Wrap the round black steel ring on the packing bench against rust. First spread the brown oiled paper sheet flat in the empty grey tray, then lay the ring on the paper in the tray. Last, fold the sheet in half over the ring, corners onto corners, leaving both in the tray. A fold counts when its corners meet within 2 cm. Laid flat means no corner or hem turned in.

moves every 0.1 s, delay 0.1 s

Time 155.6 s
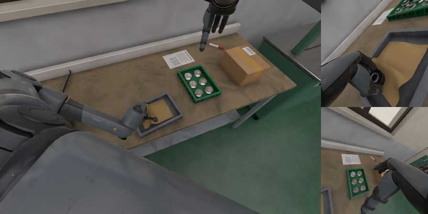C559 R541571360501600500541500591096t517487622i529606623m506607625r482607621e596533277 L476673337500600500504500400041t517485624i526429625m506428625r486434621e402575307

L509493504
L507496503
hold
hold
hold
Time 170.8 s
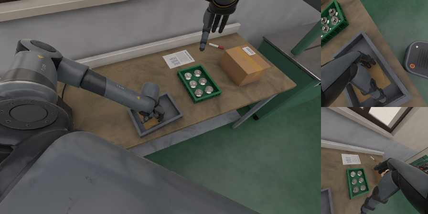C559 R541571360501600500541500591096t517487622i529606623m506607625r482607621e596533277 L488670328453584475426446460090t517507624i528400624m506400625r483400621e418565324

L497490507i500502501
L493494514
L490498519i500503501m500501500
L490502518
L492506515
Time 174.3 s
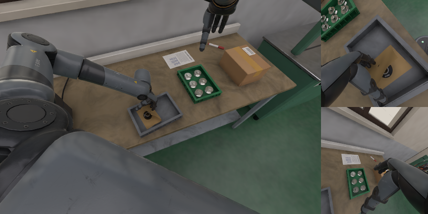C559 R541571360500600500541500591096t517487622i529606623m506607625r482607621e596533277 L478671347452584474426446460090t517507624i528401625m506400625r483400621e417561324

Li500498500
hold
Li500496500
L497505499499500502500m500498500
Li501495499
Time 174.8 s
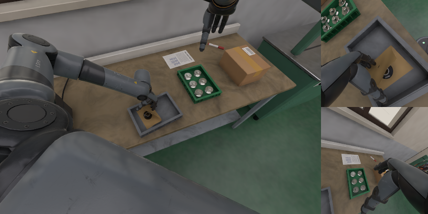C559 R541571360500600500541500591096t517487622i529606623m506607625r482607621e596534277 L479671347454585475425448460088t517507624i528403626m506401625r483400621e417562324

L497502499i501494498
L498497499m500498500
L501491499i501494498
L505487499i500498499
L509486497i500502500m500501500
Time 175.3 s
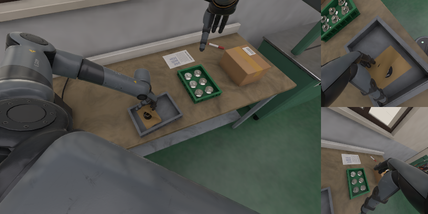C560 R541571360501600500541500591096t517487622i529606623m506607625r482607621e596533277 L479669346453584474426446460092t517507624i529398624m506399625r483400621e416561324

L514486496i500503501
L519488497
L522492498
L521495498
L519497499
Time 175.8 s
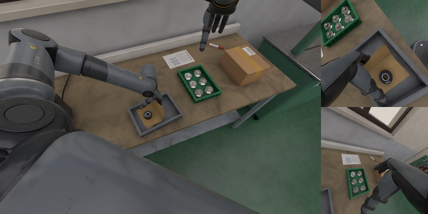C559 R541571360501600500541500591096t517487622i529606623m506607625r482607621e596533277 L487663345452584474426446460090t517507624i528400625m506399625r483400621e419560326

L514498499
L506499499
hold
hold
hold
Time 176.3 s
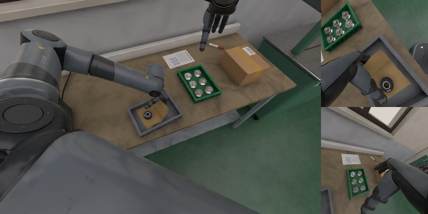C559 R541571360500600500541500591096t517487622i529606623m506607625r482607621e596533277 L493662345452584474426446460090t517507624i528400625m506399625r483400621e423561328

L501501501t500498500i500502500m500502500r500502500
L503501502501500499500t500495500i500505500m500505500r500505500
L503500502501500498500m500505500
L503500502501500498500t500497500i500504500m500505500r500505500e501497501
L502500503t500496500i500504500m500505500r500505500
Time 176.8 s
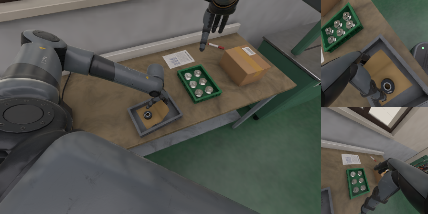C559 R541571360500600500541500591096t517487622i529606623m506607625r482607621e596533277 L494662346453585475425447460081t517502624i528405625m506404624r483404621e423561327

L502500503501500499500i500504500m500505500r500505500
L503500503501500498500t500496500i500504500m500505500r500505500
L503500503501500498500t500497500i500504500m500505500r500505500
L502500503t500497500i500504500m500505500r500505500
L503501502501500499500t500497500i500505500m500505500r500505500
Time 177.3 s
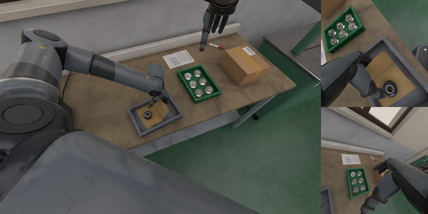C559 R541571360500600500541500591096t517487622i529606623m506607625r482607621e596533277 L495662347456587476424450459069t517497624i527411625m506411624r484412621e424561328

L503501502501500498500t500497500i500505500m500505500r500505500
L502500502501500498500t500497500i500505500m500505500r500505500
L502500503t500497500i500505500m500505500r500505500
L502501503501500499500t500496500i500505500m500505500r500505500
L503500503501500498500i500505500m500505500r500505500
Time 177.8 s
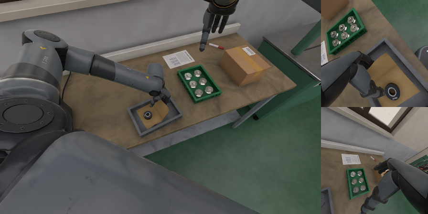C559 R541571360501600500541500591096t517487622i529606623m506607625r482607621e596533277 L497663349458588477423452458057t517493624i527418625m506419625r484419621e424562328

L503500502501500498500t500496500i500505500m500505500r500505500
L502500502t500496500i500505500m500505500r500505500
L502501502501500498500t499496500i499505500m500505500r500505500
L503501502t499495500i499505500m500505500r500505500
L503500502501500499500t500495500i499505500m500505500r500505500
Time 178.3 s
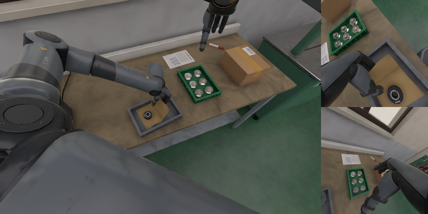C559 R541571360501600500541500591096t517487622i529606623m506607625r482607621e596533277 L498663350461590479421456457044t517487624i526426625m506427625r485427621e424562328

L503500503501500498500t500494500i499506500m500505500r500505500
L503500503t500494500i499506500m500505500r500505500
L502500503501500499500t500494500i499506500m500505500r500505500
L503500503501500499500t500494500i499506500m500505500r500505500
Lt500494500i499506500m500505500r500505500
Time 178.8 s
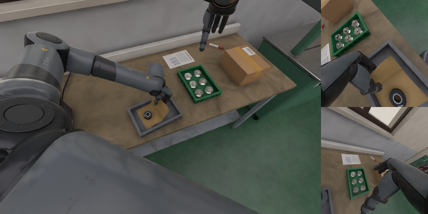C559 R541571360501600500541500591096t517487622i529606623m506607625r482607621e596533277 L500663352463591480420458457027t517479624i525435625m506435625r486435621e424563328

L501500500500500499500t500494500i499506500m500505500r500505500
Lt500494500i499506500m500505500r500505500
Lt500493500i499506500m500505500r500505500
Lt500493500i499506500m500505500r500505500
Lt500493500m500505500r500505500
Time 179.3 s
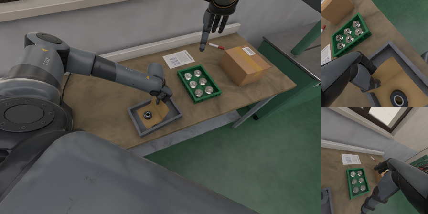C559 R541571360501600500541500591096t517487622i529606623m506607625r482607621e596533277 L500664352464591481420459457009t517469624i524444625m506443625r487443621e424563328

Lt500493500i500503499m500504500
Lt500493500
Lt500492499i500505498m500506499r500505500
Lt500494498i500504499m500503499
Lt501488496i499509497m500505497
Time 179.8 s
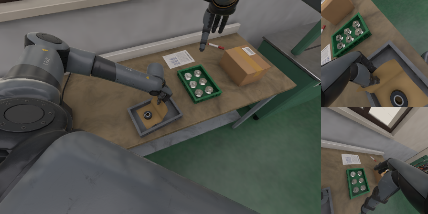C559 R541571360500600500541500591096t517487622i529606623m506607625r482607621e596533277 L500664352464591481420459457000t517463625i524446626m506447626r487449621e424563328

Lt502483494i499512496m500506497
Lt502481494i499512496m500506497
hold
hold
hold
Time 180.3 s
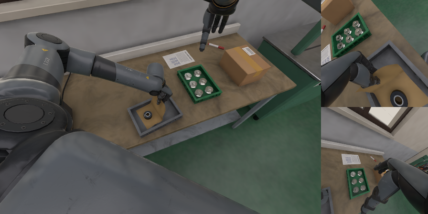C559 R541571360500600500541500591096t517487622i529606623m506607625r482607621e596533277 L500664352464591481420459457000t516464625i524448625m506449625r487451622e424563328

L496497498502500496500
L491493495504500492500
L486491492506500489500
L484491490508500486500
L483492489508500484500
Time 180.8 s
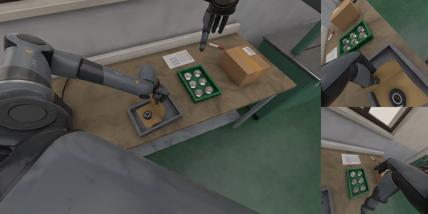C559 R541571360500600500541500591096t517487622i529606623m506607625r482607621e596533277 L497661350477596488415473454000t516464625i524448625m506449625r487451622e416561323

L483494489508500484500
L482497488508500485500
L482498487507500485500
L483499488507501486500
L485501489506501487500
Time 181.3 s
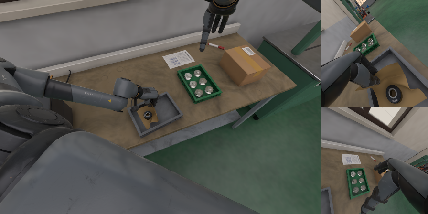C559 R541571360500600500541500591096t517487622i529606623m506607625r482607621e596533277 L488658345505600503412505452000t516464625i524448625m506449625r487451622e397561307

L486503489505501487500
L485505489506500488500
L482508490507500488500
L480510490507500487500
L479513490507499486500e505541434
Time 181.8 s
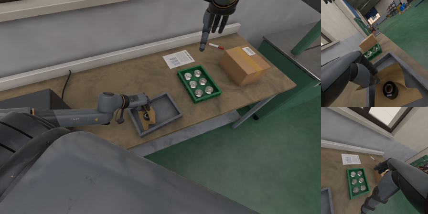C559 R541571360500600500541500591096t517487622i529606623m506607625r482607621e596533277 L480660340528595514416531456000t516465625i524448625m506449625r487451622e387576281

L480516491507499487500
L482518491506499490500
L487514493503499494500
L491510495
L496505498500500499500t502479493
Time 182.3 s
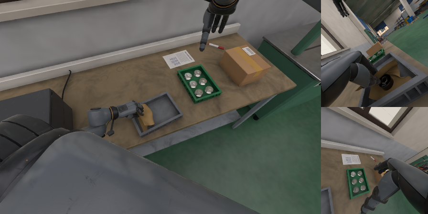C559 R541571360500600500541500591096t517487622i529606623m506607625r482607621e596533277 L472666336544587524424550459000t516465625i524448625m506449625r487451622e391591256

hold
hold
hold
hold
hold
L504496503498500504500
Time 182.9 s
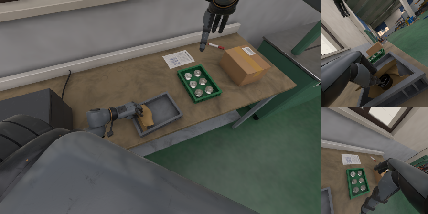C559 R541571360501600500541500591096t517487622i529606623m506607625r482607621e596533277 L471667335544586524424550459000t516465625i524448625m506449625r487451622e392592255

L510491506496500509500
L515489508494500512500
L518489509492500514500
L518490510492500515500
L515492510493500514500
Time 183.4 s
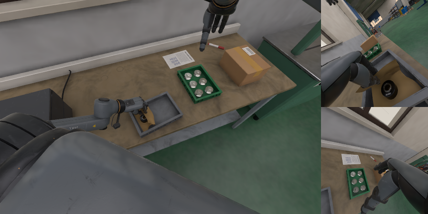C559 R541571360501600500541500591096t517487622i529606623m506607625r482607621e596533277 L478663339527595514416530455000t516465625i524448625m506449625r487451622e387582271

L513494509493500513500
L511496508494500512500e517464553
L509497508494499512500e520472543
L511499508494499512500
L513500509494500513500
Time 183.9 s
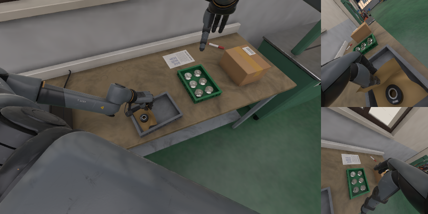C559 R541571360501600500541500591096t517487622i529606623m506607625r482607621e596533277 L484661343503600502412504452000t516465625i524448625m506449625r487451622e394562302

L516502509492500515500
L517502510492500516500
L517503510492501516500
L517504510492500515500
L514504508493500513500
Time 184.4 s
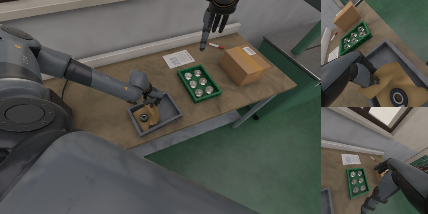C559 R541571360501600500541500591096t517487622i529606623m506607625r482607621e596533277 L492662348476596487415473454000t516464625i524448625m506449625r487451622e411555321

L510503505495500510500
L506502503497500506500e519497510
Le510498505
hold
hold
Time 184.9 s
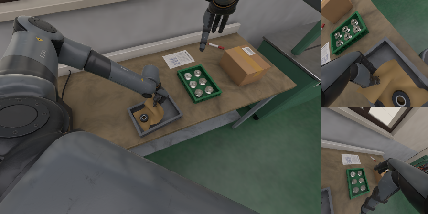C559 R541571360500600500541500591096t517487622i529606623m506607625r482607621e596533277 L495664349464591480420459457000t516464625i524448625m506449625r487451622e424555329

L503500502500500501500
L507501504499500503500
L510503506498500504500
L512504507498500504500
L512505507498500505500
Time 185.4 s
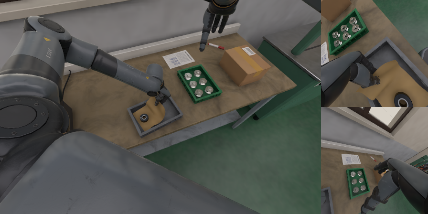C559 R541571360501600500541500591096t517487622i529606623m506607625r482607621e596533277 L498665351460589478421455458000t516464625i524448625m506449625r487451622e428556331

L511506507497500506500
L511507507497500506500
L511507507498500505500
L511507506
L510507506
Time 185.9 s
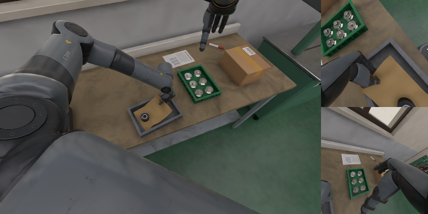C559 R541571360501600500541500591096t517487622i529606623m506607625r482607621e596533277 L504669355452584474426445460000t516464625i524448625m506449625r487451622e440560334

L508506504
L505504503
L502502502
hold
hold
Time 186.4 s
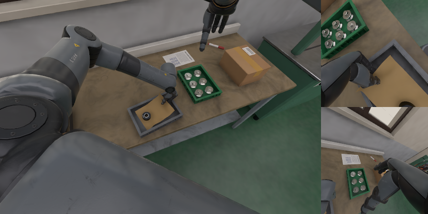C559 R541571360501600500541500591096t517487622i529606623m506607625r482607621e596533277 L507671356452584474426445460000t516464625i524448625m506449625r487451622e445562334

hold
L502499498500501500500
L503499497500503500500
L504500496500504500500
L503500495500503500500
L502499495500503500500
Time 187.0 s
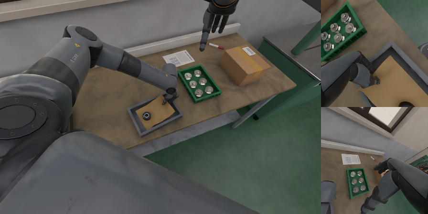C559 R541571360501600500541500591096t517487622i529606623m506607625r482607621e596533277 L508671355451584476425445463000t516464625i524448625m506449625r487451622e445563334

hold
L500500499500501500500
hold
L500500499
hold
hold
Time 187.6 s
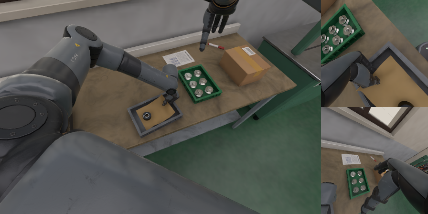C559 R541571360501600500541500591096t517487622i529606623m506607625r482607621e596533277 L509671354450584477424445465000t516464625i524448625m506449625r487451622e445562334

L498499499t502481493i499510496m500505497r500501499
L497498498500499500500t501495499i500497501m500492501r499490502
L496498497t500521502i503471503m500475503r497470503
L496498496500499500500t500540499i504454500m500456500r496454499
L496498496500498500500t500540498m500466499
L497498497m500480498
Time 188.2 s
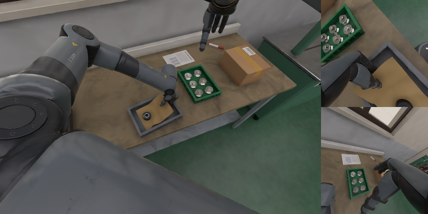C559 R541571360500600500541500591096t517487622i529606623m506607625r482607621e596533277 L507670353451584477424445464042t516483627i526424629m506424628r485421625e443562334

L497499498500499500500i501486496m500486497r499493498
L497498497500499500500m500487497
L497498497500498500500m500488497
L497498497
L497498497e499494501
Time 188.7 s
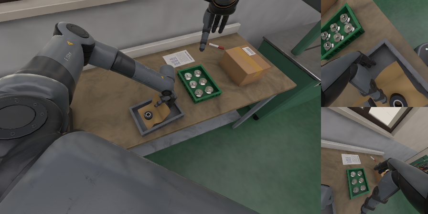C559 R541571360500600500541500591096t517487622i529606623m506607625r482607621e596533277 L505669351452584476425446462090t517507624i528403626m506397624r483400621e441560333

L497498497499499500500m500501500e500496501
L497497498499498500500m500505501
L496498497m500506501
L496498497500499500500m500504501
L496498497500499500500m500502501
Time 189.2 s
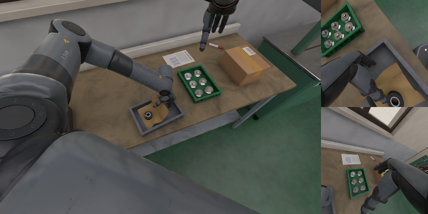C559 R541571360500600500541500591096t517487622i529606623m506607625r482607621e596533277 L503668350452584474426446461090t517507624i528402626m506398624r483400621e439559333

L497498497500498500500
L497498496
L497498497500499500500
L496498497500499500500
L496498497500499500500
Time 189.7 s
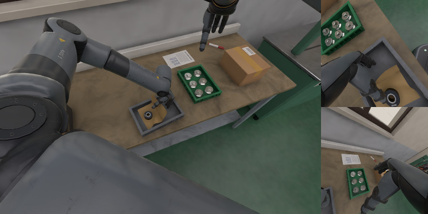C559 R541571360500600500541500591096t517487622i529606623m506607625r482607621e596533277 L502667348453584473427446459089t517507624i528402626m506400625r483400621e436558333

L496498497500498500500
L496498497
L497498497500499500500
L497498497500499500500
L497498497
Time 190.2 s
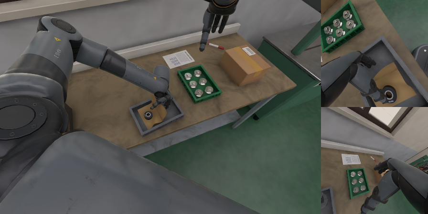C559 R541571360500600500541500591096t517487622i529606623m506607625r482607621e596533277 L500665346454584472428446457089t517507624i528402626m506400625r483400621e434557332

L496498497500498501500
L496498497
L498498498
hold
hold
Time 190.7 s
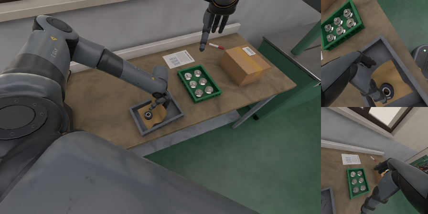C559 R541571360501600500541500591096t517487622i529606623m506607625r482607621e596533277 L498664345454584471429445455089t517507624i528402626m506400625r483400621e432556332

hold
L494499496500499500500
L488499492500498500500
L483499490
L480498489
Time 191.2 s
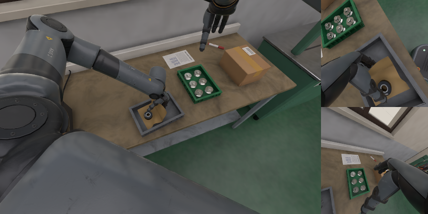C559 R541571360500600500541500591096t517487622i529606623m506607625r482607621e596533277 L494664343454584470430445454089t517507624i528402626m506400625r483400621e429555331

L479501489
L482505489
L488509492
L493511496
L497512499
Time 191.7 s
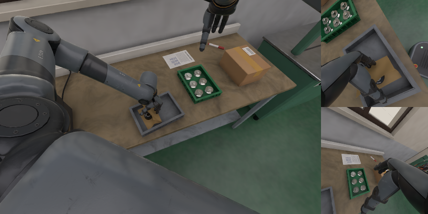C559 R541571360500600500541500591096t517487622i529606623m506607625r482607621e596533277 L486666338454584470430445454089t517507624i528402626m506400625r483400621e422554328

L500511500e505504502
L500509500
L500508500
L500508500
L499509499i501494498m500498500
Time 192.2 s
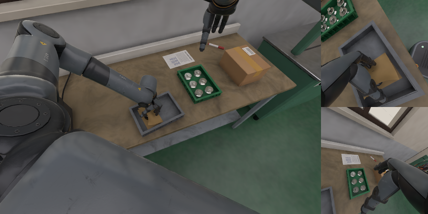C559 R541571360501600500541500591096t517487622i529606623m506607625r482607621e596533277 L486671338454584471430446454087t517507624i528404627m506402625r483400621e423557329

Li501491497
Li501489496m500496500
L497508499i501487494m500495499
L497508499498500502500i502486493
L496508498i502485492m500495499
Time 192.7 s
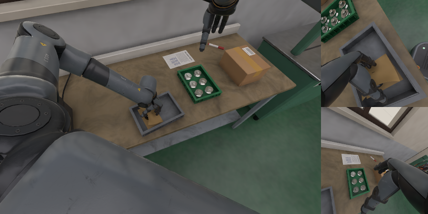C559 R541571360501600500541499591096t517487622i529606623m506607625r482607621e596534278 L486671339456585471429448453086t517507624i528405626m506402624r483400621e423558329

hold
Li501487497m500494501
hold
Li501489499m500494502
Li501490499
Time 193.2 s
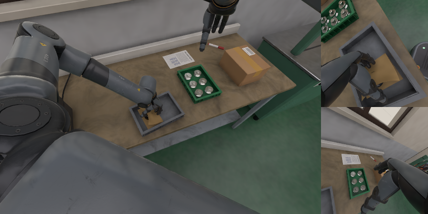C559 R541571360501600500541499591096t517487622i529606623m506607625r482607621e596534278 L486671339456585472429448453089t517507624i528400622m506401624r483400621e423558329

hold
Lm500494501
hold
Lm500493500
hold
Li501489497
Lm500493500
hold
Li501489497m500492500
hold
Li501489498
Li501490498
hold
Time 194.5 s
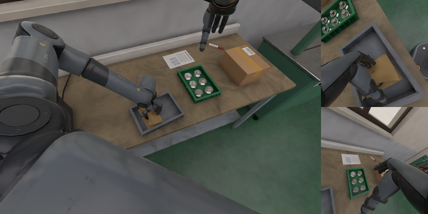C559 R541571360501600500541499591096t517487622i529606623m506607625r482607621e596534278 L486671339457586472428448453090t517507624i528401625m506400625r483400621e423557329

hold
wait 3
Li501489496m500493499
hold
hold
Li501487495
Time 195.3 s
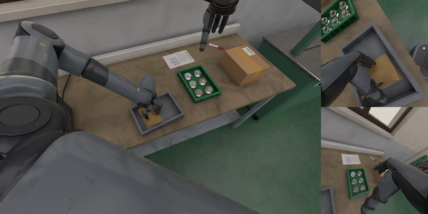C559 R541571360501600500541499591096t517487622i529606623m506607625r482607621e596534278 L486671339457586472428448453090t517507624i528401626m506399624r483400621e423557329

Li501486494
Li501486494
Li502486493
Li502485492
Li501488493m500494500
hold
Li501492497m500494501
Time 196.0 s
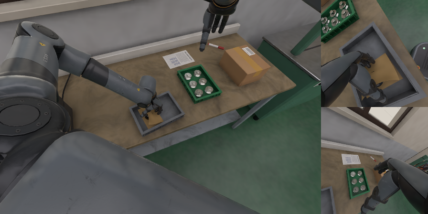C559 R541571360501600500541499591096t517487622i529606623m506607625r482607621e596533278 L486671339457586472428448453092t517507624i529397621m506400624r483400621e423557329

Li501494499
Li500495500
Li500496500
Li500495500
hold
Li500496500
